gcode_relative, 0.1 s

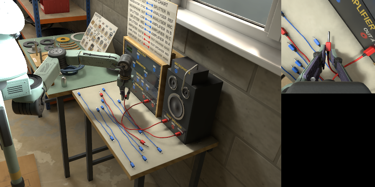R 764 99 68, 13 16 -98, 76 -65 0, 14. Base. Camera 69 -1115 954, 47 71 -52, 86 -51 7

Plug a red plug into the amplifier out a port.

G91 G1 X1.6 Y-1.6 Z3.2 A-0.1 B0.1 C-3.9 S0.0
